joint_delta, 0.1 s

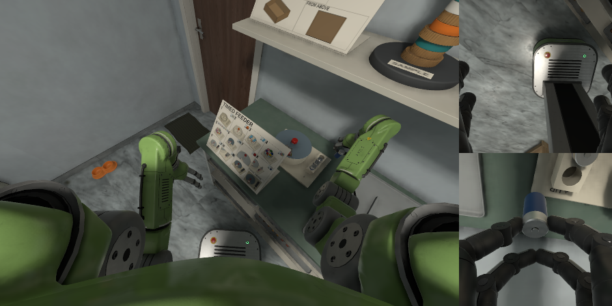R joints 37 24 19 71 144 116 46, 554 -549 136, 29 -17 -94, 51 86 1, 19, tips 18 -17 145, 18 18 146, -18 5 142, -18 -5 142. L joints 4 -63 90 91 110 160 -164, 322 207 182, 0 1 -100, 0 -100 -1, 126, tips 18 74 147, 18 -74 147, -18 -74 147, -18 74 147. Torso joints 749. Base. Camera 95 -6 782, 53 4 -85, 6 -100 -1

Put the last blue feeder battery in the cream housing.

R495497501504496499504486t500522490i500468484m500483490r500517490 L507505501493503499495500 B526531471
